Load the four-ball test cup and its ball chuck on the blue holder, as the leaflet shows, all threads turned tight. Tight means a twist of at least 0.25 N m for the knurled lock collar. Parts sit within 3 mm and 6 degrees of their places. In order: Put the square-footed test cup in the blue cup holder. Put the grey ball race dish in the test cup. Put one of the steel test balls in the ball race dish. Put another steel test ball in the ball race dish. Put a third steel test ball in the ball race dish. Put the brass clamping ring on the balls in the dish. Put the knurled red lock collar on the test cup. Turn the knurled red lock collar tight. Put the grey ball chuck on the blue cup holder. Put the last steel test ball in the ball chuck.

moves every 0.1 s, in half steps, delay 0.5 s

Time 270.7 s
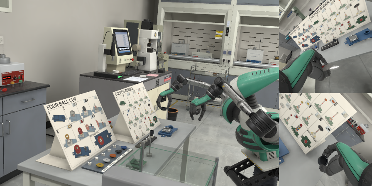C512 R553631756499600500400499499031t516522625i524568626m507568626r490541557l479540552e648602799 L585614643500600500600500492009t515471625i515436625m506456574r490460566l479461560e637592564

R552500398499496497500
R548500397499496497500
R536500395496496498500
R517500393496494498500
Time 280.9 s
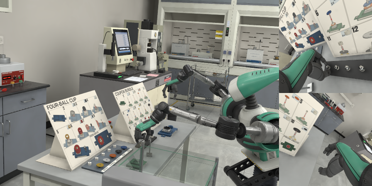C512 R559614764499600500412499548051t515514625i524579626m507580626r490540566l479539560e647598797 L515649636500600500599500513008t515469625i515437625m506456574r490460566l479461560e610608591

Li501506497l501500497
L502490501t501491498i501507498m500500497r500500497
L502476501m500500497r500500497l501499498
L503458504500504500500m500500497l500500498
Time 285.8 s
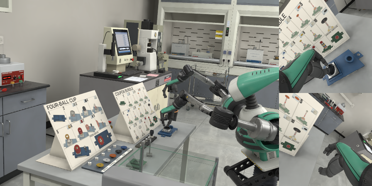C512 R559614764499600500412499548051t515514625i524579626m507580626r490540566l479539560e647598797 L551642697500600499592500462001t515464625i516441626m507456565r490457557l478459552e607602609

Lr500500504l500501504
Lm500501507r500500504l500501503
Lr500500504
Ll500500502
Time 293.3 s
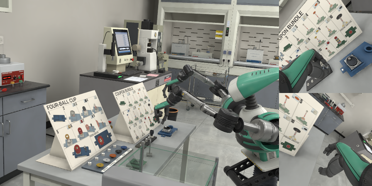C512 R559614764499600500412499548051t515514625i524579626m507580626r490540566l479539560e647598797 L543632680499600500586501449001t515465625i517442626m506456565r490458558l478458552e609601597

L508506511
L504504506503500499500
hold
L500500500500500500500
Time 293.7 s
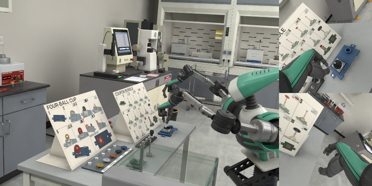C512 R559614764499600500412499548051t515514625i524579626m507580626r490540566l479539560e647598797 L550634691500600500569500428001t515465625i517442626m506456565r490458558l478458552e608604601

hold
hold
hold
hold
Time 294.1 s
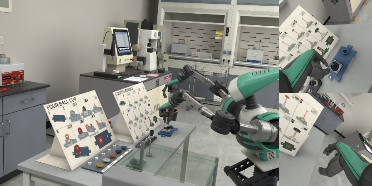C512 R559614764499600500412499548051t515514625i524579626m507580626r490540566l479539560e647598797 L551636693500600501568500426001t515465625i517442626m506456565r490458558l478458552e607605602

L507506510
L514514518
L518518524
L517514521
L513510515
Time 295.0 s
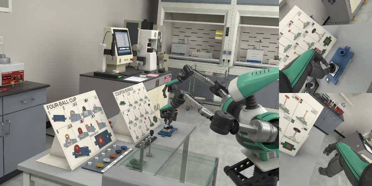C512 R559614764499600500412499548051t515514625i524579626m507580626r490540566l479539560e647598797 L554638696500600500568500426001t515465625i517442626m506456565r490458558l478458552e607606603

hold
hold
hold
Lt501496499i501505499
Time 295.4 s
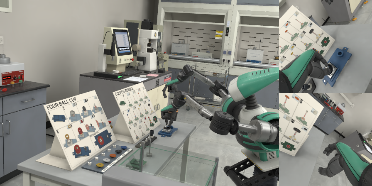C512 R559614764499600500412499548051t515514625i524579626m507580626r490540566l479539560e647598797 L555641698500600500568500426001t515465625i517442626m506456565r490458558l478458552e607606604

Lt499500500i500501500
Lt500501500i500499500
Lt500502500i500498500
Lt500502500i499498500
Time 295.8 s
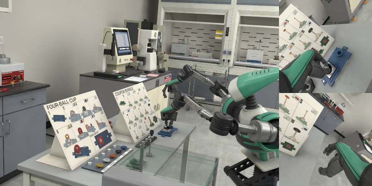C512 R559614764499600500412499548051t515514625i524579626m507580626r490540566l479539560e647598797 L555642698500600500568500426001t516465625i516442626m506456565r490457557l478458552e606607604

Lt500502500i499497500
Lt500505499i499494499m500501503r500501502l500501502
Lt500503499i500496499m500502504r500500504
Lm500502504r500501504l501502503
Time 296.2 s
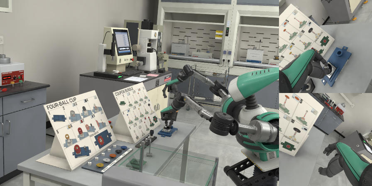C512 R559614764499600500412499548051t515514625i524579626m507580626r490540566l479539560e647598797 L555642698500600500568500426003t516466625i516440627m506456565r490457557l478458552e606607604

Lm500501504l500501503
Lm500500502r500500502
Li500501500m500500502r500500502l500500502
Lm500500502
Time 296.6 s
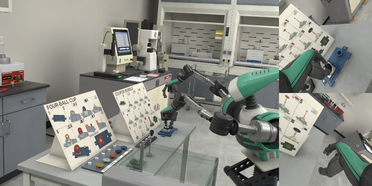C512 R559614764499600500412499548051t515514625i524579626m507580626r490540566l479539560e647598797 L555642698500600500568500426008t515470625i515436626m506457567r490458558l478459553e606607604

Lr500500502l500500502
L500492500m500499502l500500502
L500476500r500500502
L495464491500492500500r500501501
L486458478500478500500m500499501
L475464459500464500500r500501501e510466489
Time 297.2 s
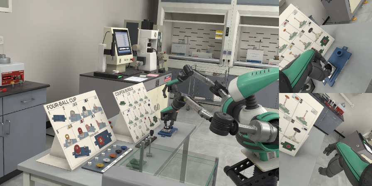C512 R559614764499600500412499548051t515514625i524579626m507580626r490540566l479539560e647598797 L555642698500600500568500426009t515471624i515435626m507458572r490459563l478461557e606607604

L463474443500450500500e512466484
L456484433500442500500e513472482
L453490430500440500500
L453496430500442500500
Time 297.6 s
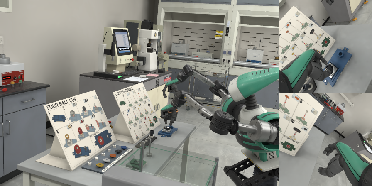C512 R559614764499600500412499548051t515514625i524579626m507580626r490540566l479539560e647598797 L554638697500600500569500428009t515471624i515436626m507457573r490459565l478461559e607606604

L452500429500440500500
L452500429499440502500
L453502430497440501500
L453506430498440499500e498492519
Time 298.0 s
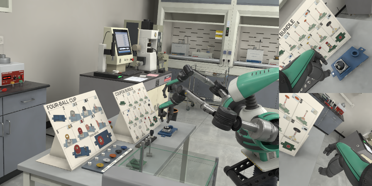C512 R559614764499600500412499548051t515514625i524579626m507580626r490540566l479539560e647598797 L547633687500600500589500454009t515471624i515436626m507457574r490460566l478461559e609599601

L455512430500440500500e498494519
L460518439499446502500e497498521
L468528450497454501500
L477526465498464499500
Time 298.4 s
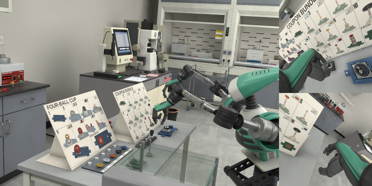C512 R559614764499600500412499548051t515514625i524579626m507580626r490540566l479539560e647598797 L537632672500600501600500495009t515471624i515436626m507457574r490460566l478461559e610597600

L486528478500476500500
L493522488500488500500
L497514492
L499508497
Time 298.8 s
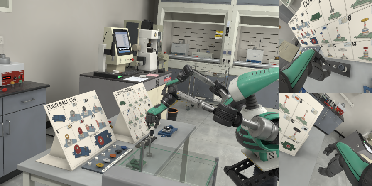C512 R559614764499600500412499548051t515514625i524579626m507580626r490540566l479539560e647598797 L528635658500600501593500536009t515471624i515436626m507457574r490460566l478461559e609597604

L498504499
L500502500
hold
hold
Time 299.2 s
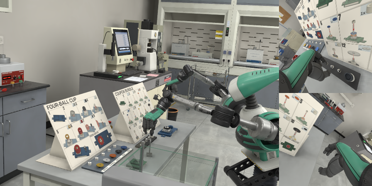C512 R559614764499600500412499548051t515514625i524579626m507580626r490540566l479539560e647598797 L524640653500600500585500553009t515471624i515436626m507457574r490460566l478461559e608599607

hold
hold
hold
L496504498
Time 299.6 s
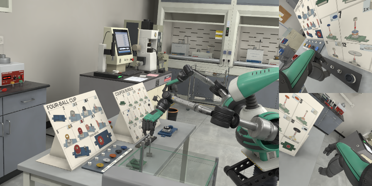C512 R559614764499600500412499548051t515514625i524579626m507580626r490540566l479539560e647598797 L524642652500600500585500553009t515471624i515436626m507457574r490460566l478461559e607600607

L494512499
L491516500499500502500
L490516502
L493516501
L498518499
L500518500
L502516501
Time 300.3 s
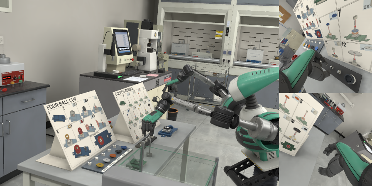C512 R559614764499600500412499548051t515514625i524579626m507580626r490540566l479539560e647598797 L523643652500600500585500553009t515471624i515436626m507457574r490460566l478461559e607600607

L502512501
hold
hold
hold
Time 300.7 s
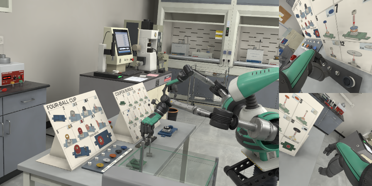C512 R559614764499600500412499548051t515514625i524579626m507580626r490540566l479539560e647598797 L521647652500600500585500553009t515471624i515436626m507457574r490460566l478461559e607602608

L500500500t499496500i500506500
hold
Lt500496500i501506500
Lt500496500i501507500
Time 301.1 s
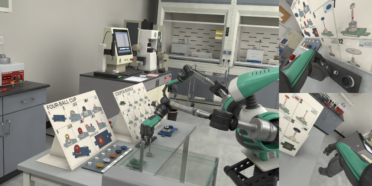C512 R559614764499600500412499548051t515514625i524579626m507580626r490540566l479539560e647598797 L522649652500600500585501553009t515471624i515436626m507457574r490460566l478461559e606604608

Lt500496500i500501499
Lt500499499i500505498
Lt501495498i502509497m500500498r500500498l501500499
Lt501493498m500500497r500500497l501500497
L501492498i501508498m500500497
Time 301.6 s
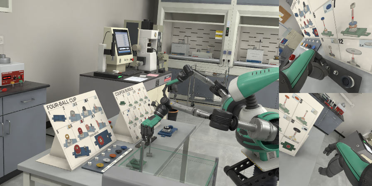C512 R559614764499600500412499548051t515514625i524579626m507580626r490540566l479539560e647598797 L521649652500600500585501553003t515467624i516441626m507457574r490460566l478461559e606604608

L501478498m500500497r500500497l500500498
L502458501500502500500t501493498m500500497r500500497l500500498
L506442507500508500500m500500497l500500498e508470502
L518436522500516500500m500500497r500500497l500499498
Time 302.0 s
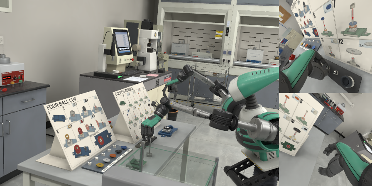C512 R559614764499600500412499548051t515514625i524579626m507580626r490540566l479539560e647598797 L521649652500600500585501553002t515467624i516443626m507457573r490460565l479461559e606604608

L535438543500522500500
L551454561500526500500m500500497r499499498l500499498
L558474574501526498500
L563488578501526498500
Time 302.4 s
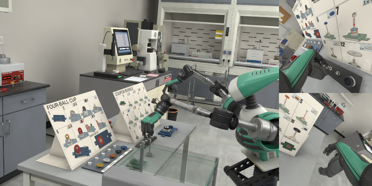C512 R559614764499600500412499548051t515514625i524579626m507580626r490540566l479539560e647598797 L522644652500600500585500552002t515467624i516444626m507456569r491460561l479460555e607602608

L564496581501526498500m500499499r500499499e504488506
L563500578500526500500e502490510
L563502578500526500500e500490513
L558502574503526499500
